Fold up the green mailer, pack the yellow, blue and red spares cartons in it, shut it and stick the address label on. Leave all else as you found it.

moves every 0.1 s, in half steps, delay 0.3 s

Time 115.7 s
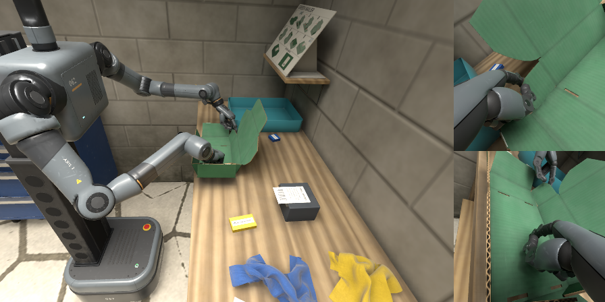C536 R493663436502600505553495585000t535578594i530611621m506540565r487538559e416624353 L504654505495598482404501529000t536423594i530389620m506460565r487462559e396610532

Ri500497501 L459510487504504500500
R500524500489500505500 L462512478514506498500i500502501
L468512468522510495500
R499524498 L478512460523510492500
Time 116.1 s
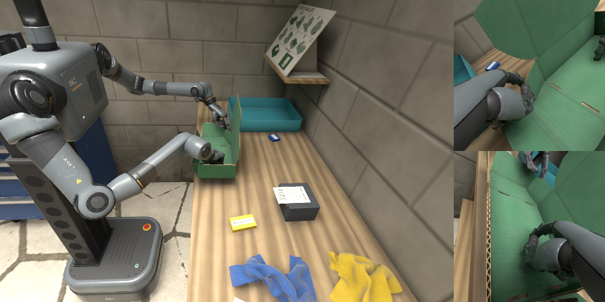C536 R493663436502600504553495585000t535578594i530611620m506540565r487538559e416624353 L494653504494598479405500530000t536423594i530389620m506460565r487462559e387610536

L489512455517508495500
Ri500496502 L497514453512506497500i500501500
L506516454510504498500
Ri500495502 L513518455
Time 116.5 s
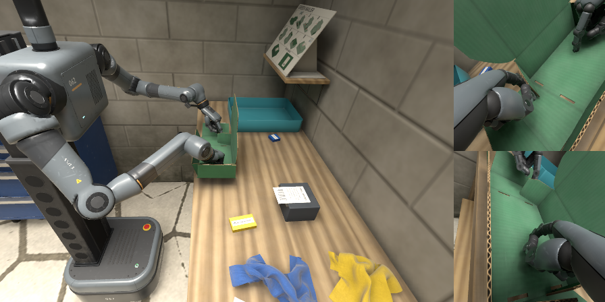C536 R493663436503600504553495585000t535578594i530611620m506540565r487538559e416624353 L487655497498600494407500535000t536423594i529390621m506460565r487462559e381611536

L521518458
L528518464500500500500i500499499
L536514469i500498499
L539510474
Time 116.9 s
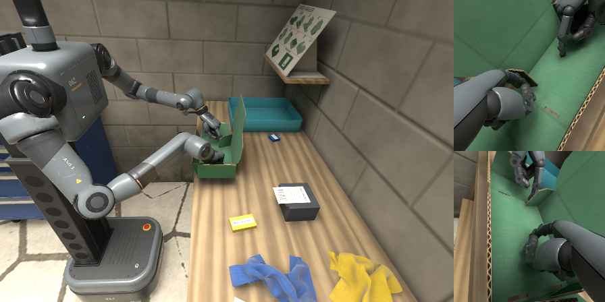C536 R493663436503600504553495585000t535578594i530611620m506540565r487538559e416624353 L488658487500600500407500538000t536423594i529392621m506460565r487462559e383615532

Ri499495502 L527506486i500499500
Li500499500
Ri499494502 Li500499500
L499502507500502500500i500498499
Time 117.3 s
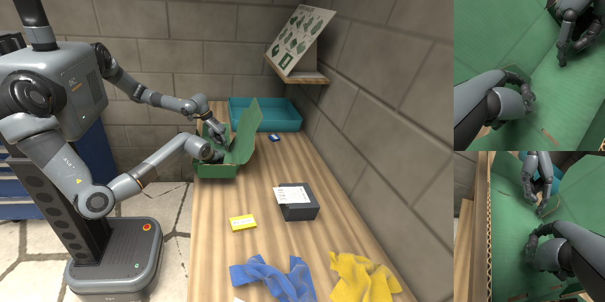C536 R493663436503600504553495585000t535578594i530611620m506540565r487538559e416624353 L494660480500600500407500538000t536423594i529391621m506460565r487462559e390617527

L480496529500506500500
L462488552500512500500i500498499
L470480570500522500500i500499500e465464548
L487472576498530501500e484454549
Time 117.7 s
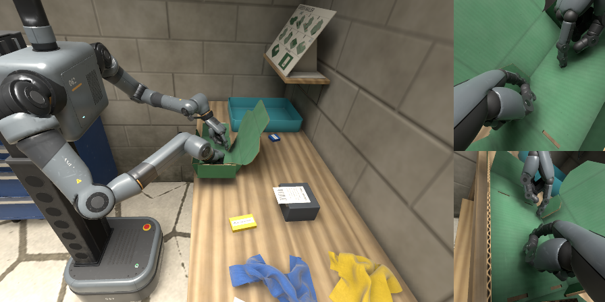C536 R493663436503600505553495585000t535578594i530611620m506540565r487538559e416624353 L494660481500600500408500539000t536423594i529391620m506460565r487462559e391617527

Ri499493502 L491466568499534503500i500501501
L485462555501536502500
L475458542500538500500
Ri499493503 L467456534498538501500
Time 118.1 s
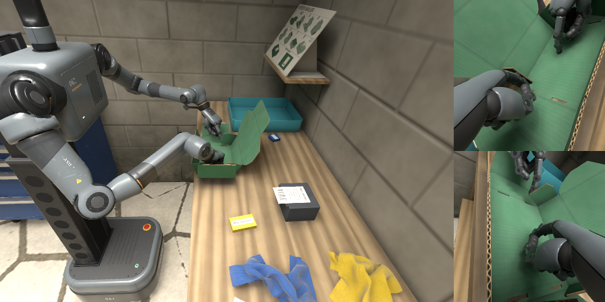C536 R493663436503600504553495585000t535578594i530610620m506540565r487538559e416624353 L488654496501600500416500554000t536423594i530389620m506460565r487462559e384610537

Ri499492503 L464458533499538503500
L461466530499536503500
Ri499493503 L450478526499536503500
Ri499493503 L442492521499538503500
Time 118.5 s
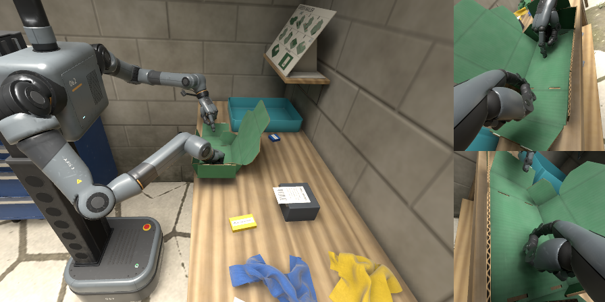C536 R493663436503600505553495585000t535578594i530611620m506540565r487538559e416624353 L481645505501600500435500576000t536423594i530390621m506460565r487462559e381599545

L440510518499538503500
L446530515499536503500
L470562511499530503500
Ri499492503 L498584505501522502500
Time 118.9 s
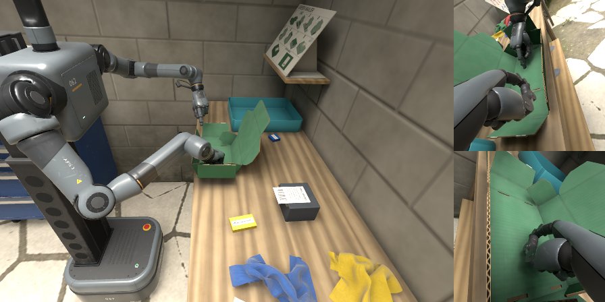C536 R493663436503600505553495585000t535578594i530610621m506540565r487538559e416624353 L469640510501600500458500591000t536423594i530390621m506460565r487462559e375593548

L507562501501512502500
hold
L503504501
Ri499494502 L503502501500500500500
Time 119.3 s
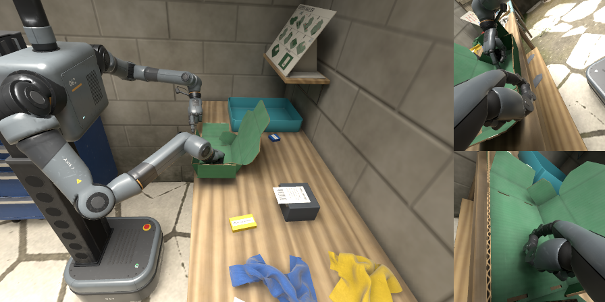C536 R493663436503600504553495585000t535578594i529610621m506540565r487538559e416624353 L463654511500600500477500597000t536423594i529390621m506460565r487462559e374596547

L507502501
L525496502
L545490504
L556494504
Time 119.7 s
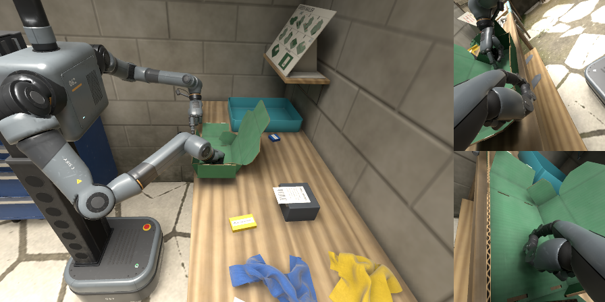C536 R493663436503600505553495585000t535578594i530610621m506540565r487538559e416624353 L463654511500600500478500597000t536423594i529390621m506460565r487462559e374597546

L557500501
L554506494500498500500
Ri499493502 L551508486500496500500i500499499
L546512475500492500500
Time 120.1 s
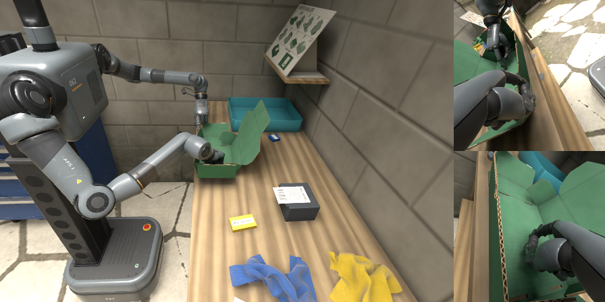C536 R493663436503600504553495585000t535578594i530610621m506540565r487538559e416624353 L471653512500600500478500598000t536423594i529390621m506460565r487462559e382598545

L538512468500490500500
L527514457500490500500
L518514453500492500500
L509516452500494500500
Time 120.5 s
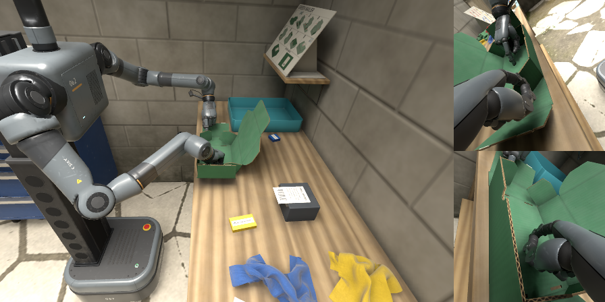C536 R493663436503600504553495585000t535578594i530610621m506540565r487538559e416624353 L482654507499600500474500597000t536423594i529391621m506460565r487462559e391601541

L502518451
L492520453
L484518454
L474514461i500498500
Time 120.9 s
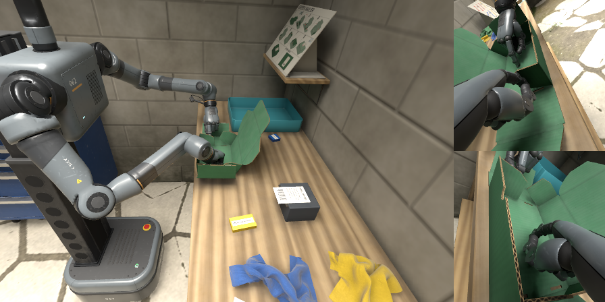C536 R493663436503600505553495585000t535578594i530610620m506540565r487538559e416624353 L485657497499600500469500595000t536423594i529391621m506460565r487462559e394604538

L470512467
L479508483
L496504495i500499499
Li500498499
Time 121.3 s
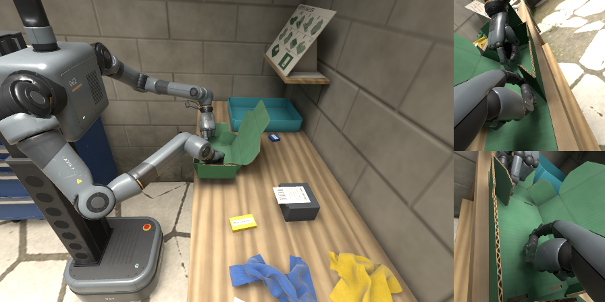C536 R493663436503600505553495585000t535578594i530610620m506540565r487538559e416624353 L480660487500600500469500595000t536423594i530389620m506460565r487462559e392607537

L509502505i500499499
L527496527i500501500
L545486552
Ri499492503 L536474567
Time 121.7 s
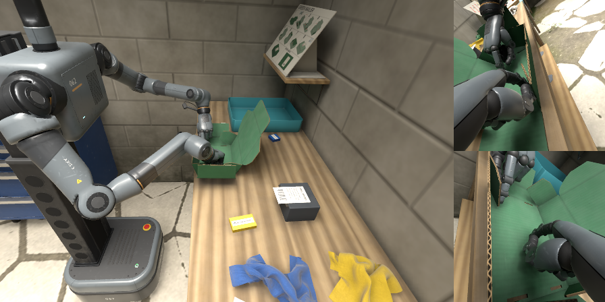C536 R493663436503600505553495585000t535578594i530610620m506540565r487538559e416624353 L478660485500600500469500595000t536423594i530388620m506460565r487462559e390607537

L519464573500502500500
L513452575500504500500
L514444577500504500500
L518446580500506500500
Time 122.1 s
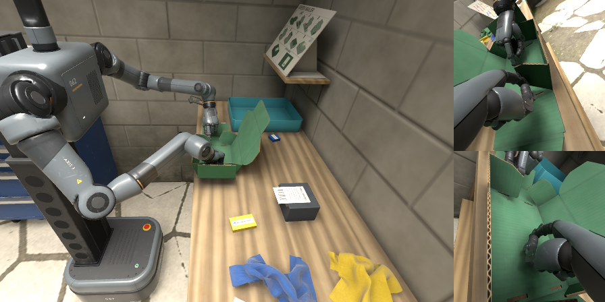C536 R493663436503600505553495585000t535578594i530610620m506540565r487538559e416624353 L484655497500600500469500595000t536423594i530389620m506460565r487462559e394605538

L520456585500506500500
L514484592501504502500
L508512597501502502500
L505524601
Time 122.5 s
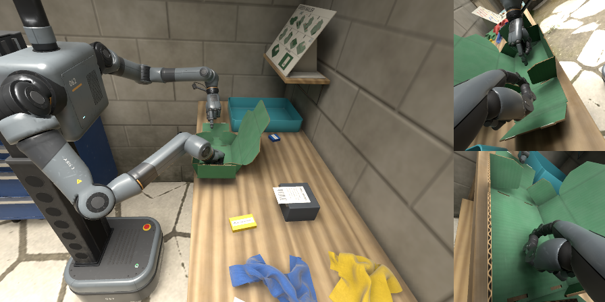C536 R493663436503600505553495585000t535578594i530610621m506540565r487538559e416624353 L487643514501600500473500596000t536423594i530389620m506460565r487462559e395598542

Ri499492503 L504526592
L505518557
hold
Ri499492502
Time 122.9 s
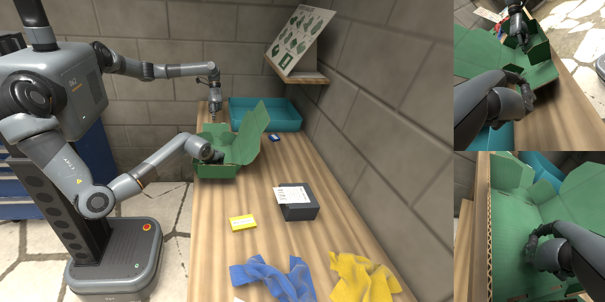C536 R493663436503600505553495585000t535578594i530610621m506540565r487538559e416624353 L488644533500600500474500597000t536423594i530389620m506460565r487462559e399594542

hold
L503504501500500500500
hold
L503524503497500499500
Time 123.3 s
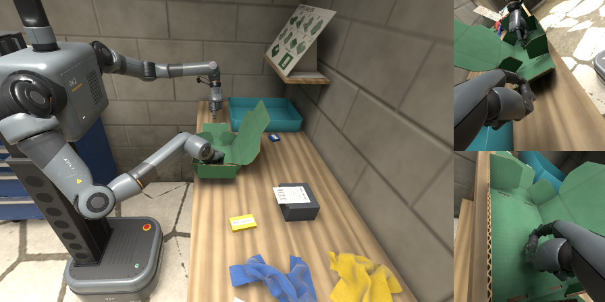C536 R493663436503600505553495585000t535578594i530610620m506540565r487538559e416624353 L488646540500600500474500597000t536423594i530389620m506460565r487462559e401593542

L507560506490500498500
L507572497488500499500
L507554482488500499500
Ri499491503 L506530469490500498500e497512493
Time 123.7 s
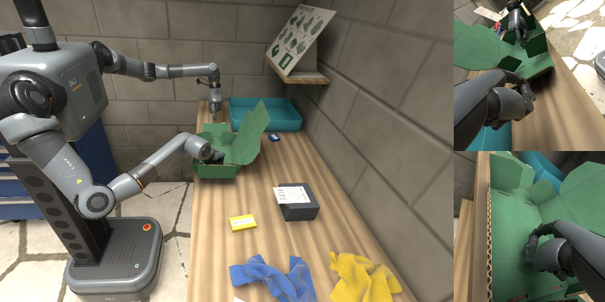C536 R493663436503600505553495585000t535578594i530610620m506540565r487538559e416624353 L488650540501600498475502597000t536423594i530389620m506460565r487462559e401594541

L504520463492498497500
L504520465490498498500
L505528467488500497500
Ri499491504 L506532469482500495500
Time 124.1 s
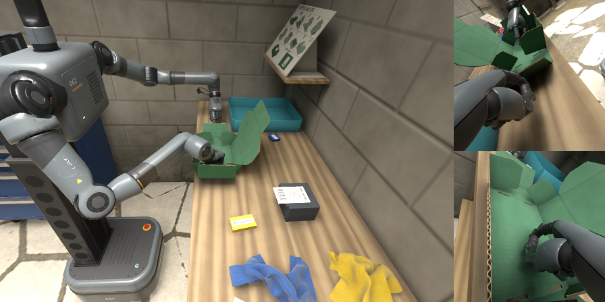C536 R493663436503600505553495585000t535578594i530610620m506540565r487538559e416624353 L489659535502599490475510596000t536423594i530389620m506460565r487462559e403598538

L504532470478500494500i500501501
L504526470478500494500
Ri499492503 L507516471481500496500
Ri499491503 L505504476488500497500
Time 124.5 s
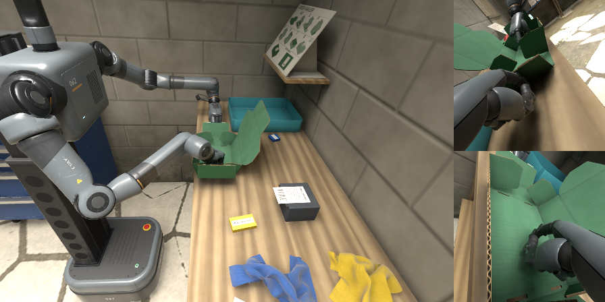C536 R493663436503600505553495585000t535578594i529610621m506540565r487538559e416624353 L489665527506598479475522594000t536423594i530390620m506460565r487462559e403602535

L504492481495500498500
Ri499491502 L503486483
L503484483i500497499
Ri499493502 L505478476i500496498
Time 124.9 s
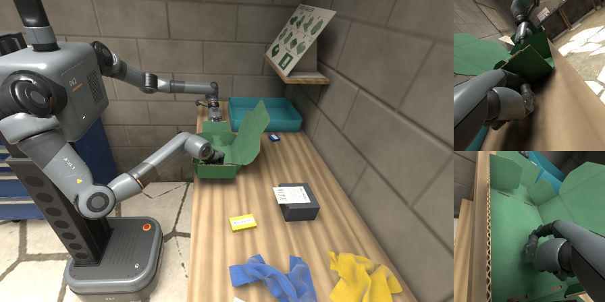C536 R493663436503600505553495585000t535578594i529609622m506540565r487538559e416624353 L489667521509594467476534591000t536423594i529394622m506460565r487462559e404605532

L505472467i501493498
L506470458501502502500i501490497
Ri500494502 L506470454505502502500i501489496
L506468460511500504500i501492497
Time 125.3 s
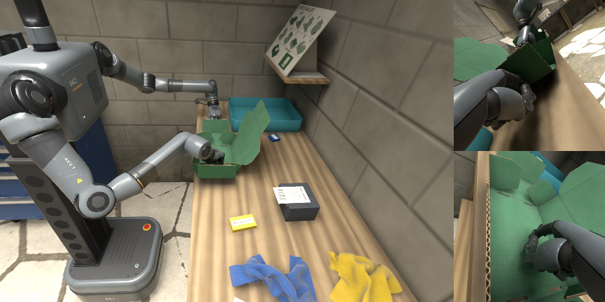C536 R493663436503600505553495585000t535578594i529609621m506540565r487538559e416624353 L489662518509594467475534591000t536423594i528401624m506460565r487462559e401606534

L505470463513500505500i501491496
L504474459513500505500e494488511
L504480455513500505500e498488510
L505488463510500502500
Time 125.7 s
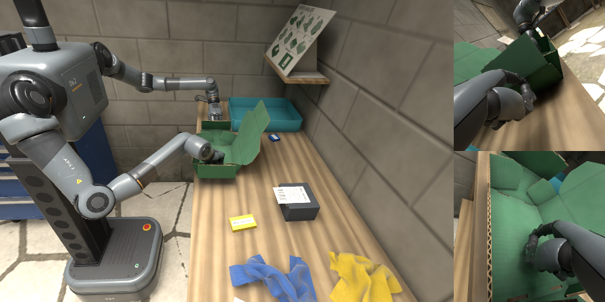C536 R493663436503600505553495585000t535578594i530610621m506540565r487538559e416624353 L490654508508596472475529592000t536423594i530390621m506460565r487462559e398606535

L504496481i500497498
hold
Li500496498
L504508518
